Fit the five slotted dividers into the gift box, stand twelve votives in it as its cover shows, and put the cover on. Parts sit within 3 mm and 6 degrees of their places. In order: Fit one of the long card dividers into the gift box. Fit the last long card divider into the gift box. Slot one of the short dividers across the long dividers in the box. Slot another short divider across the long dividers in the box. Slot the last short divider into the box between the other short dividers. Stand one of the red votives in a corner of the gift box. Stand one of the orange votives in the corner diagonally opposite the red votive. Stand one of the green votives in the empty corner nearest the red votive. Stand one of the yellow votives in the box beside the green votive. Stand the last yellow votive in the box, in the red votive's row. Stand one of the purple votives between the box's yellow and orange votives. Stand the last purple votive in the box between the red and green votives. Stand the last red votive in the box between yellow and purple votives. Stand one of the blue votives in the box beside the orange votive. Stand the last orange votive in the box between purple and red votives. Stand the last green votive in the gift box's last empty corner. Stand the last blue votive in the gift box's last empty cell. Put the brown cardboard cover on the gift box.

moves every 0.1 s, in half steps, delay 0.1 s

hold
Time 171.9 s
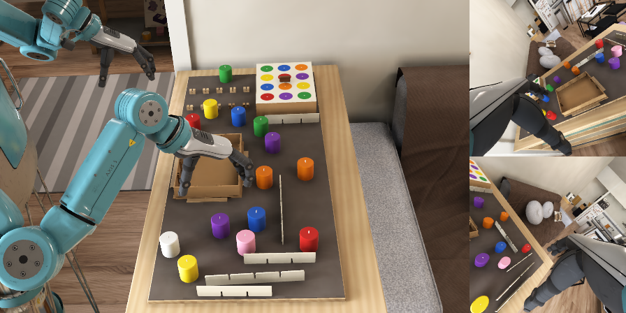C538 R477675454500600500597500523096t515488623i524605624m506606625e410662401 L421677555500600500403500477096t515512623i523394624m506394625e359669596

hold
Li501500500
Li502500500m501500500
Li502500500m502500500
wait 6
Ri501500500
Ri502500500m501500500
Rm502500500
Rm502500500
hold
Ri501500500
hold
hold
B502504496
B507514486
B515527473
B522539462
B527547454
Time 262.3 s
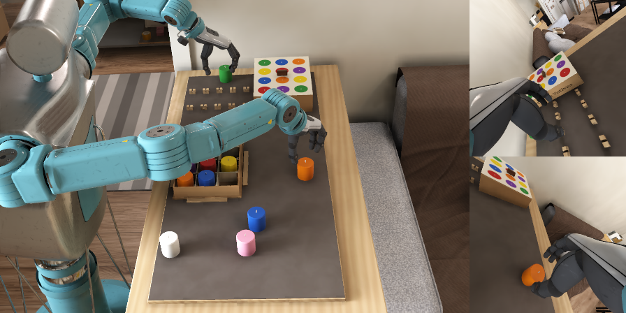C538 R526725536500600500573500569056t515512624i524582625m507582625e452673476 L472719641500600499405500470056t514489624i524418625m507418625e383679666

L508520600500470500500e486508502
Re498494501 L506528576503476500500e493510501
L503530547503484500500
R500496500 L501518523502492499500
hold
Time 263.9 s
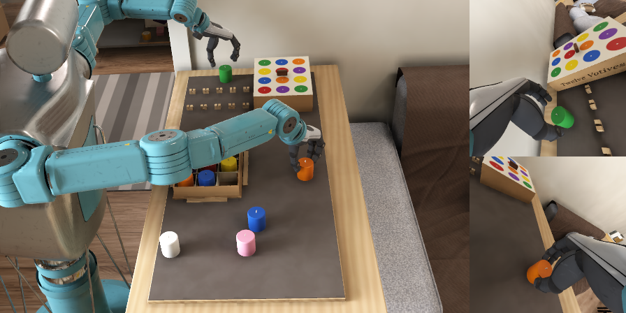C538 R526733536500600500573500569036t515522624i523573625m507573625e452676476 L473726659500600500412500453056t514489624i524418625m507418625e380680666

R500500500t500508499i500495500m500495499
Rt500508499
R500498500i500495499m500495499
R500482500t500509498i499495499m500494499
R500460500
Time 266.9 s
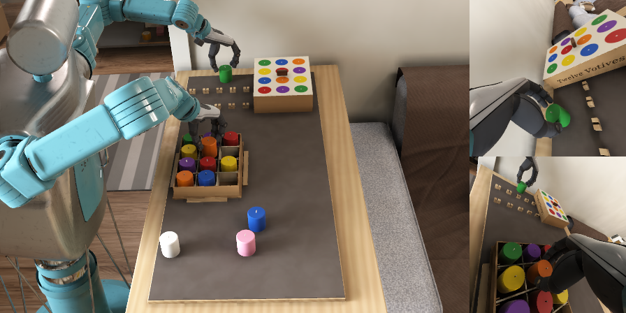C538 R465728554501600500573500569034t515522624i523572625m506572625e446647472 L473732659500600500412500453037t515479625i524427625m507427625e381681666

R500520500 Lt501492498i499502499m499502499
R500510500 L500500500t501489498i499506499m499506499
hold
hold
Li500506499
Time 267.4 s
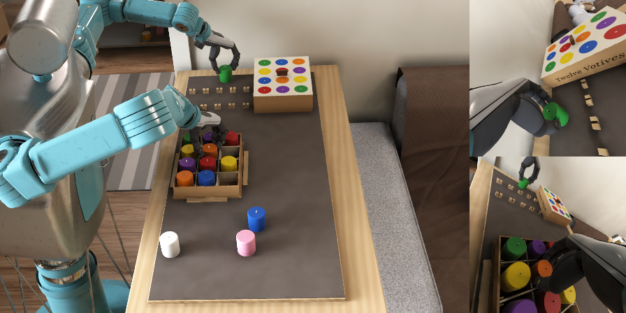C538 R465731554501600500573500569034t515522624i523572625m506572625e447650472 L473733659500600500412500453035t515477624i523426625m506427625e381681666

Rt499507499i500496499m500497499 L500496500
R500502500t500502500i500499500m500499500 L500480500
Rt500499500i500501500m500501500 L500458500
Ri500502500m500501500 L499430498
R499498498t500498500i500502500m500502500 L499412490500504500500
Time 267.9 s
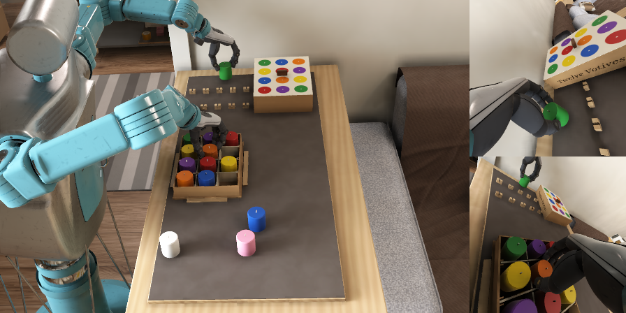C538 R465732554501600500573500569037t515521624i524573625m507573625e447650472 L473727659500600500412500453035t515477624i524427625m506427625e380680666

R499476498t500498500i500503500m500502500 L501422455500516500500
R503452495t500494500i500505500m500506500 L503446417500526500500
R516444469t500492500i500508500m500508500 L504468395500530500500
R528448437e481470433 L503482388500532500500
R539464416e481482417 L503492385500532500500
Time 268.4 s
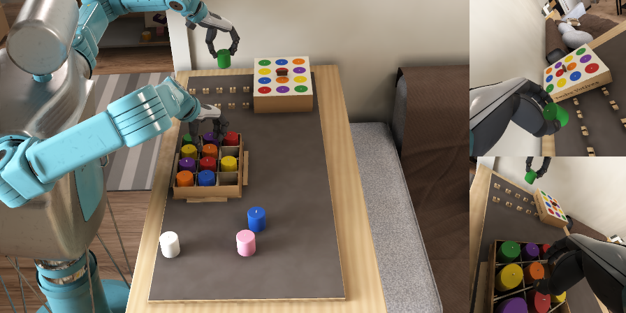C538 R467722550501600500573499569051t515514624i524580625m507581626e444644464 L474712641500600500405501470035t515477624i524427625m506427625e387678666

R544480409e481494414 L503494385500532500500
R546492405e480504413 L503496388500532500500
R546496405e477508420 L503496388500532500500
R546498405e477514425 L502498387500530500500
R546500405e475520427 L505498387498530501500t499491499m501504499
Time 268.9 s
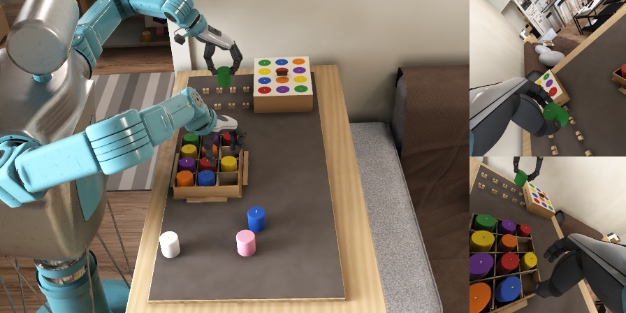C538 R479718525501600500573499569055t515512624i524582625m507583625e438645442 L475711611501600501400501499035t515477624i524427625m506427625e402675663

R547502403e475524432 L505500387497532500500e571480470
R546506405e477528438 L503500388499532498500e574476464
R545514408e478532445 L502500387500532500500e576480457
R540522414501500502500e483536454 L502500387500532500500e577484452
R530530439 L503502388499532498500e575488443
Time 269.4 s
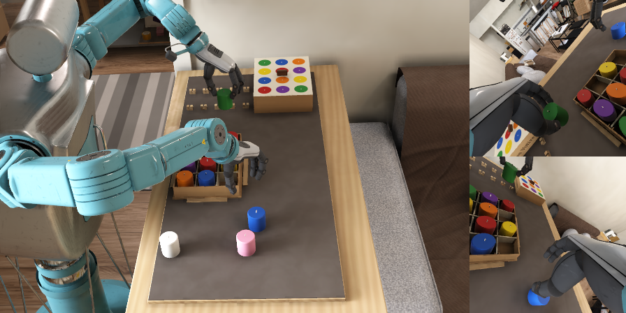C538 R491720500501600500573500569055t515512624i524582625m507583625e432653426 L476711581501600501404500527035t514477624i524427625m507427625e423670652

R516532466t500499500 L503502388499530498500e572488437
R507524486497500500500 L503502388500530500500t502491498i499504500e570490434
R502510496 L503504388500532500500e565492428
L503508388499532498500e559498424
L503510388497532500500e554502421
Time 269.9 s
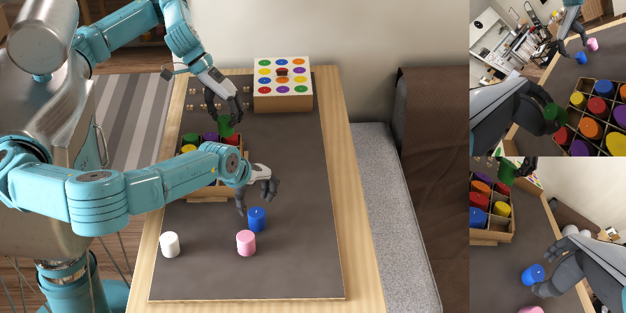C538 R494726494500600500573500569056t515511624i524582625m507583625e432656424 L477711551501600501416501554035t515477624i524427625m507427625e441667633

L504520392499532498500e548510421
L502530402499528498500e539516425
L500542438499520498500
R500500500 L500544472499512498500
L501530494
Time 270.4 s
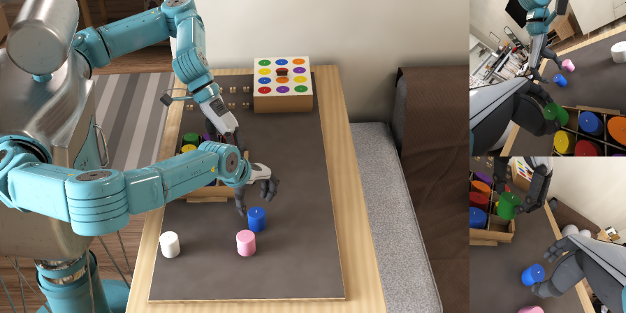C538 R494725494500600500573500568056t515511624i524582625m507583625e432656424 L477719528502600500431501572035t515477624i524427626m507427625e450672618

L500512500
hold
hold
R500520500t500503500i500497500m500497500 L501514502500500503500
R500540500t500509500i500492500m500491500 L501530502498500504500
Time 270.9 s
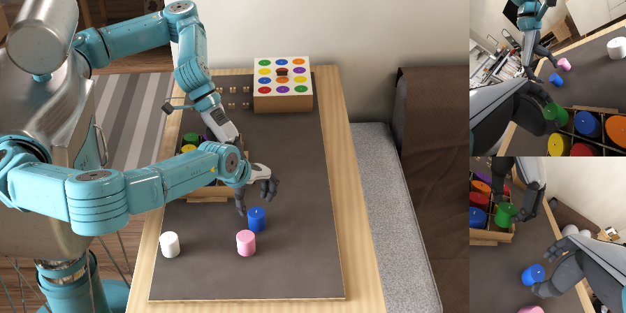C538 R494726494500600500573500568056t515511624i524582625m507582625e433657424 L477722527502600500431502573035t515477624i524427626m507427625e450673618

R500540500t500512500i500488500m500488500 L501538502
R500526500t500501500i500499500m500499500 L501536502
R500512500t501504499i500498499m500498499 L499528498
Rt501508499i500496500m500496499 L499520498
Rt501511498i500494499m500494498
